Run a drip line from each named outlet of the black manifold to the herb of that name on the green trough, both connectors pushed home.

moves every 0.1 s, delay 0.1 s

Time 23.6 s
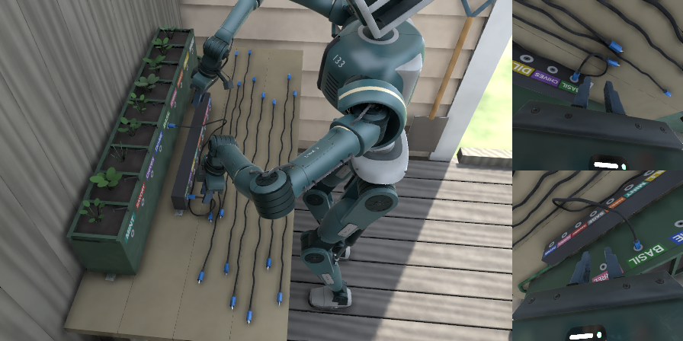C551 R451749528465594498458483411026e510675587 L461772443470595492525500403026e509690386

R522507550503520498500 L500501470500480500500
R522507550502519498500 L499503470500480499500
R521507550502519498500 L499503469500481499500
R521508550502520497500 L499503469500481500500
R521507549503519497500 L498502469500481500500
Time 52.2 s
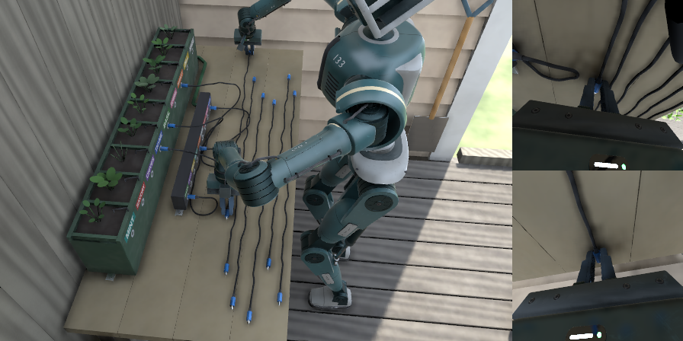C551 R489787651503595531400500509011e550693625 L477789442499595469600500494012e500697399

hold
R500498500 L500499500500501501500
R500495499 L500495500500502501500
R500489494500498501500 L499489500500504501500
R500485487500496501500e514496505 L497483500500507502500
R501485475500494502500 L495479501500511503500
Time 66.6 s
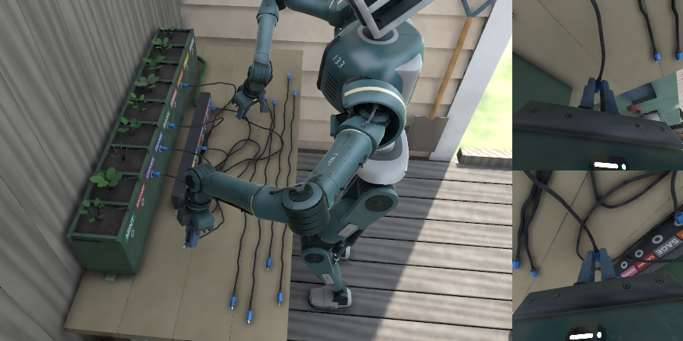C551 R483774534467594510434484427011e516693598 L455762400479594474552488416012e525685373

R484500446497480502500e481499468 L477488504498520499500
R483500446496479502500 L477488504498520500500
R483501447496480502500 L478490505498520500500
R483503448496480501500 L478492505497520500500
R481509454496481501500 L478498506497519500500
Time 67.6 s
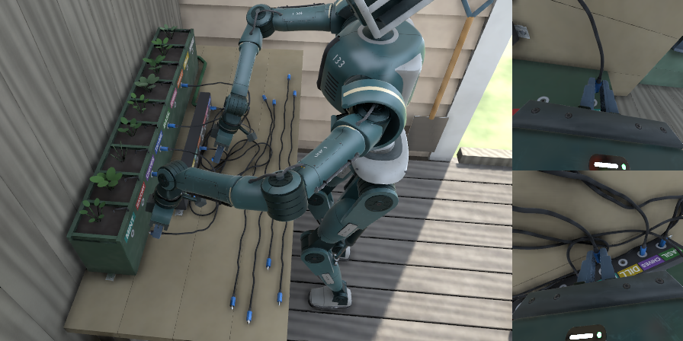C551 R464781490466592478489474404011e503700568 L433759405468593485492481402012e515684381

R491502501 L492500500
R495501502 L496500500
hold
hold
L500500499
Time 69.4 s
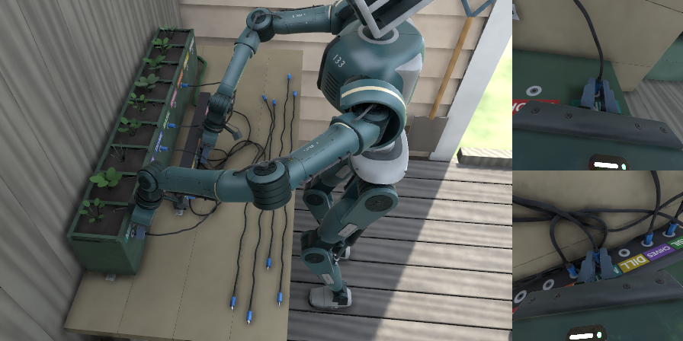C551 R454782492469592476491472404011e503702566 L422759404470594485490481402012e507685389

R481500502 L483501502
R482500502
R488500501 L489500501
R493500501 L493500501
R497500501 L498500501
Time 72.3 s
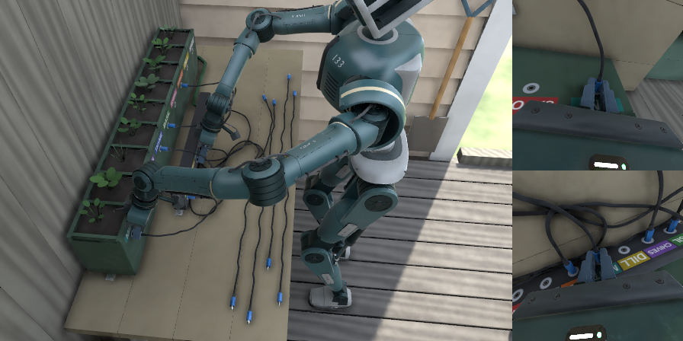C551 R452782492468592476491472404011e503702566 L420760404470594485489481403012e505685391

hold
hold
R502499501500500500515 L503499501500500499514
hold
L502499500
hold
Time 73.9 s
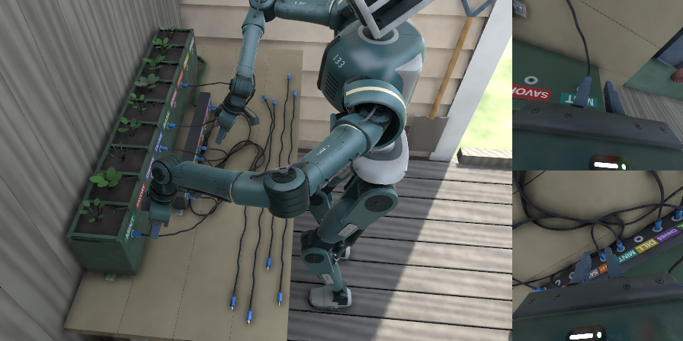C551 R469770506463592490468477408026e505691578 L435751400472594480516484402026e516681380

R527502551504521497500 L527513483502479500500
R526503551504520497500 L526516484502480500500
R526503550504520497500 L527517484503480501500e515504489
R526503550504520497500 L527517484502479501500
R527503551504520496500 L527517484502479501500
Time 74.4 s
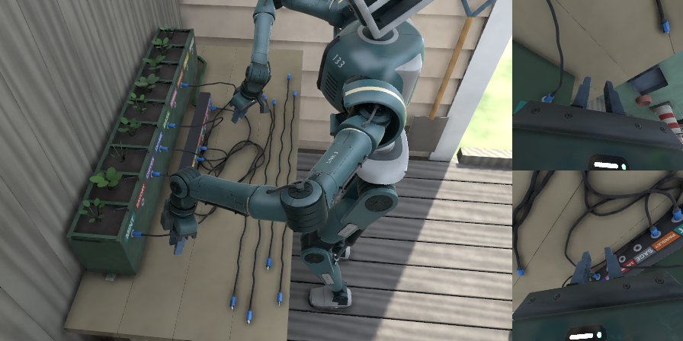C551 R483771532467594509436485424026e513689594 L449758391479594475550488414026e524683374

R527504551504520496500 L527518484502480501500
R526503550503520496500 L527518484502480502500
R526503548503520496500 L526517484502480502500
R525505547503519496500e527497525 L526516484502479502500
R524508544503519496500 L526516484502479502500
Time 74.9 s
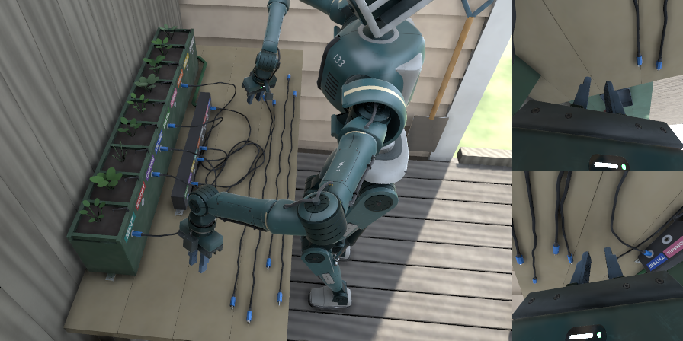C551 R496772558479595523413493451026e526689610 L463767383486595472578493438026e533686369

R520510539502518496500 L525517485501480502500
R517511533501516496500 L524516486501480502500
R513509525501513497500 L522515486501480502500
R508505515501508498500 L522514486501479502500
R504502507501504499500 L520513487501481502500
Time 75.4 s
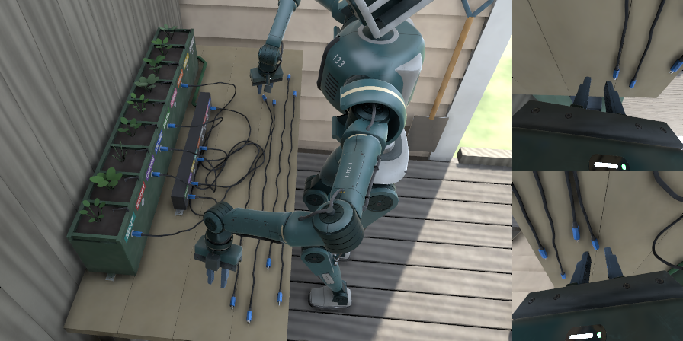C551 R505777575492595530403499477026e538690619 L476775376493595470595497470026e541689365

R501501503 L518511489501483502500
L514509492500487501500
L508505495500492501500
L504503497500496500500
hold
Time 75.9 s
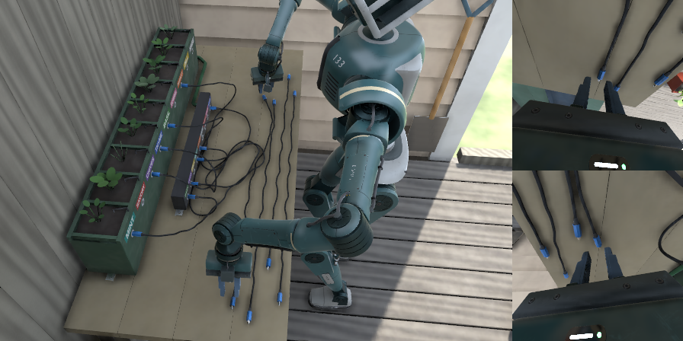C551 R506778577494595530402500479026e539690620 L483779371498595469600500494026e545690364

hold
hold
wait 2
R500503499500499500497 L500503500500501500500
R499507499500498500497 L501507500500502500500
R499514498500497500500 L503513499500503500500
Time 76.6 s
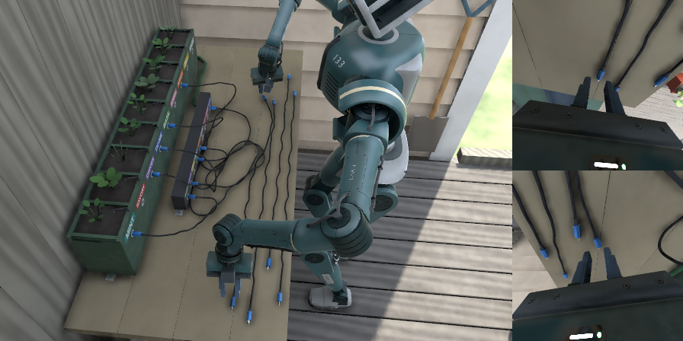C551 R505778576493595530402500478023e539691619 L483780371498595469600500494026e545690364

R499518498500496500500 L504517499500503500500
R500518499500496500500 L503517500500502500500
R500515500 L500514500
R500510499 L500510500500501500500
R500506499 L500506500
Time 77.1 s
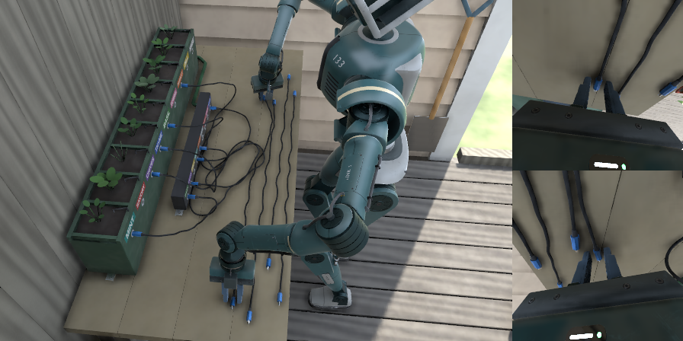C551 R505786576492595530404500473023e537694618 L484788371497595469600500490026e543691365

R500502500
hold
R500500500500500500477 L500500500500500500474
R500500500
hold
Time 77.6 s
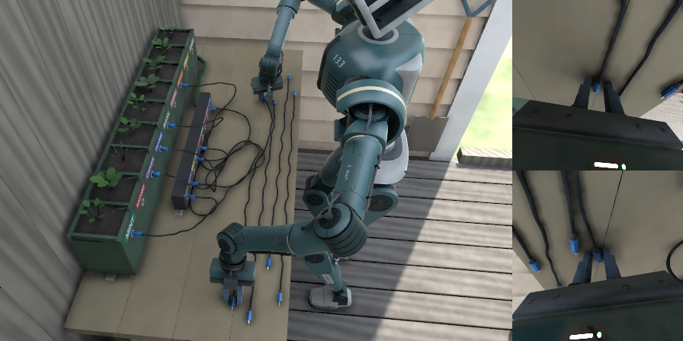C551 R505787576492595530404500473017e536695617 L484789371497595469599499489020e542692365

hold
hold
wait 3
R500498500 L500498500
R499495499500499500500 L500494501500501500500
R498489497500496500500 L498488503500504500500
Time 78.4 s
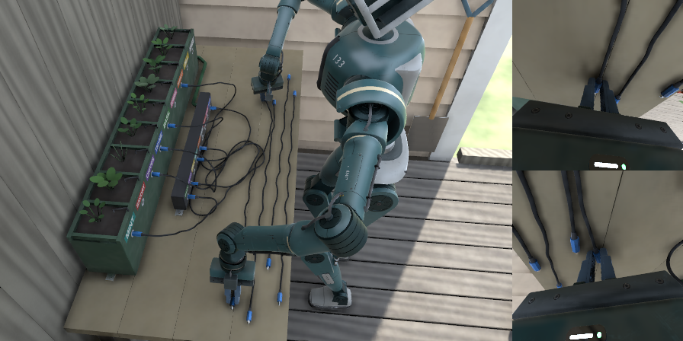C551 R505787576492595530404500473011e536695617 L484788371497595469599500489012e542692365

R496484494499493501500 L495483506500507500500
R492481489499489501500 L490480512500511499500
R487482483500485501500e489487494 L486479518499515499500
R484484478500482501500 L482481522499518499500
R482487475499481501500 L479482524500519499500
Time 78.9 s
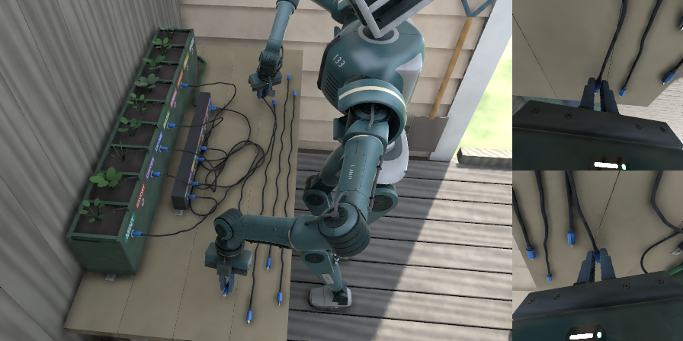C551 R501779570485595527410499456011e535691617 L480779377492595470596499471012e544691365

R481489474498481502500 L479483526500520498500
R481493474498481502500 L479483527499520499500
R480496473499480502500 L478484527499520499500
R480498473499480501500 L478485526499519499500
R479499472498480501500 L478485526499520499500
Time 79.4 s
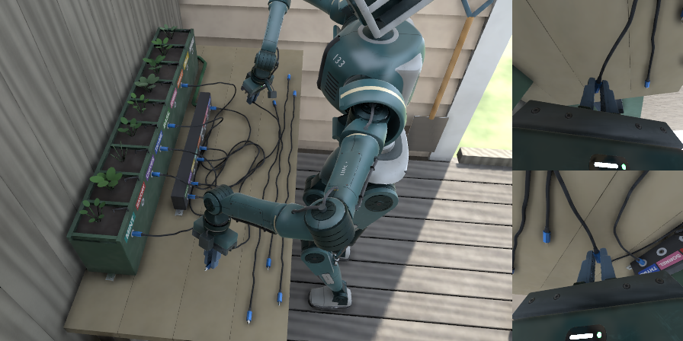C551 R491774556474595518431495427011e527688611 L469770390484595473579496439012e537689367

R480500472498481501500 L478486526499520499500
R480500472498480501500 L478487526499520499500e481492511
R480500472498480501500 L477487527499520499500
R479501472498480501500 L477486528499520499500
R480505473498481501500 L478486527499520500500
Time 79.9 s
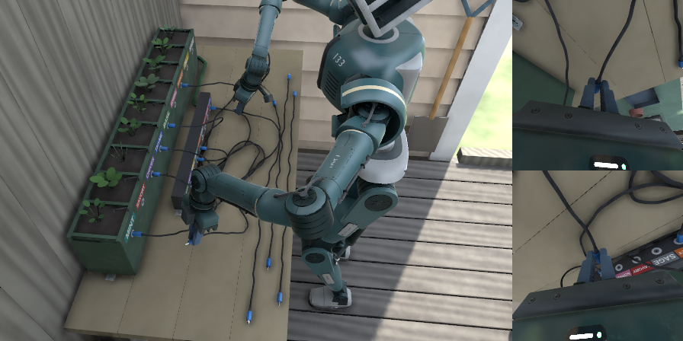C551 R481774542469595505461492408011e520687603 L457763404477595478553493415012e527686372

R478510474498483501500 L478486527499520500500
R477514476498485500500 L478487527499520500500
R477515480499488500500 L478488528499520500500
R479514487499492501500 L478490528499520500500
R483509494499495501500 L479497528499519500500
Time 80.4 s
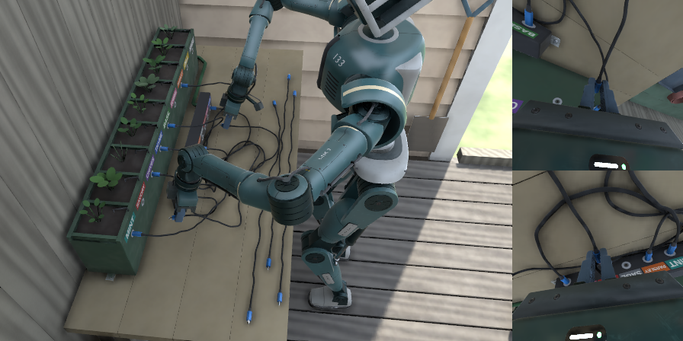C551 R469781529468595494488490401011e512691592 L444756419471595487516491402012e516683380

R487504499 L480504528498518500500e479498520
R492502501 L480508525499515500500
R495501501 L481508520499512500500
L485507511500507500500
L488503505
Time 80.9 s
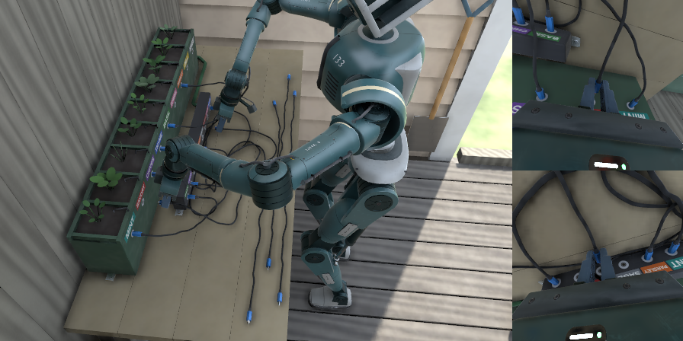C551 R464782529468594493490489401011e511692591 L434759431469595493491489401012e507684389

L492501501500501500500
L495500500
hold
hold
hold
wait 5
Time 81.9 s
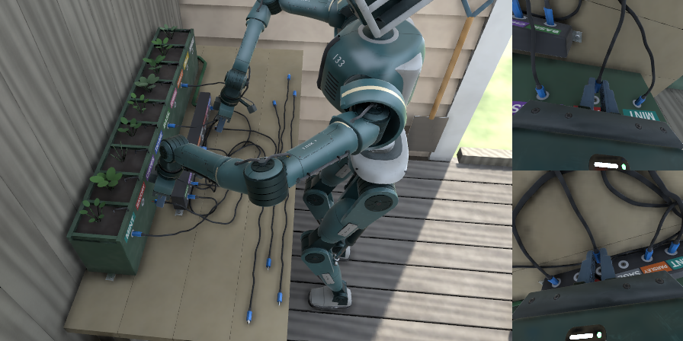C551 R464782529468594493490489401011e511692591 L432759431469595493490489401012e506684390

hold
R496500501 L496500499500500499500
R493500502500500499500e498497497 L491500499500500498500
R488501503e497497495 L487500499500500497500
R485501504500500499500 L485500499499500496500
R485500504500500499500 L485499500
R487500503 L485500501
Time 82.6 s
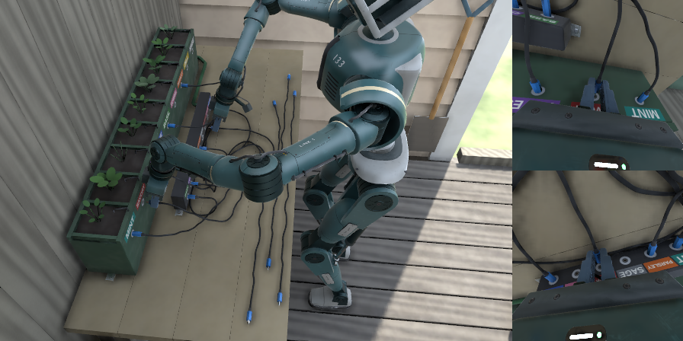C551 R460782530469595493490489401011e510692590 L427759430472596492490489401012e502685394

R488500502 L485500501
R486500501 L483500502
R483500502 L483501502
R482500502 L485500501
R484500502 L489500501
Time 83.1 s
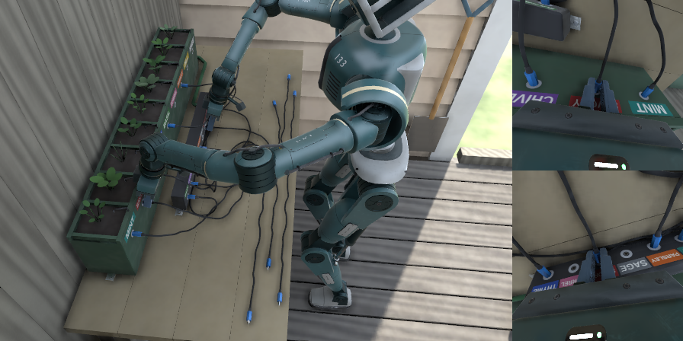C551 R456782531471595493490489401011e509693588 L423759430476597491490489401012e499686400

R485500502 L493500501
R489500502 L498500500
R495499501 L502500500
R499499501
R501499501
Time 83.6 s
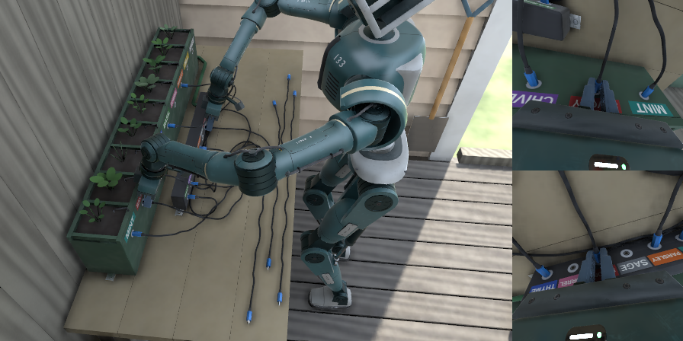C551 R455782531472596492490489401011e509693588 L423759430473596492490489401012e500686398

R501499501
hold
hold
L502500500
R502499500
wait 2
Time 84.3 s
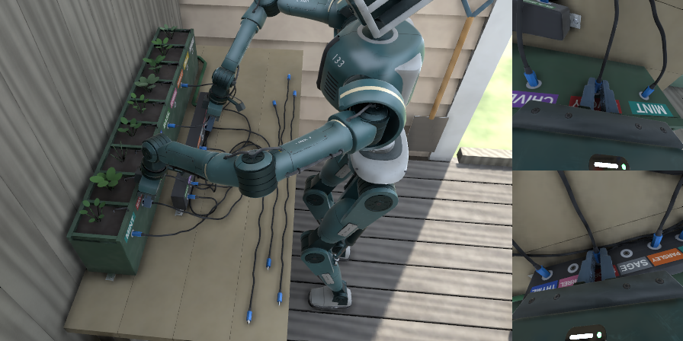C551 R455782531470595493490489401011e510692588 L423759430473596492490489401012e500686397

R502499500500500500515 L502500500500500499514
hold
hold
hold
R500499501 L500499500
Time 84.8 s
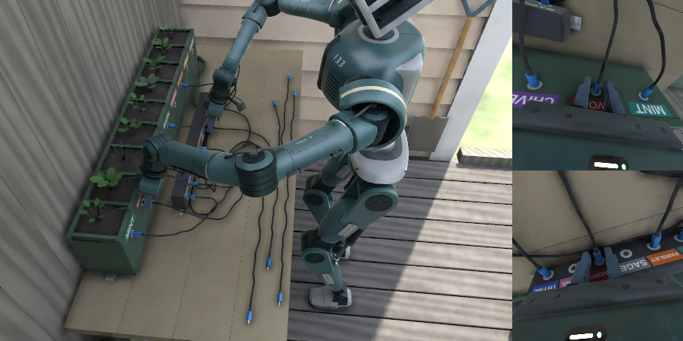C551 R456782531470595492490489401026e510692589 L424759430473596492490489401026e500686397

R502496501 L502496500500500501500
R505491501500501500500 L505490499500499502500
R510485501500503501500 L510485496501497503500
R515480503501507501500 L517483491501493503500
R520480505501511501500 L524483483501488503500
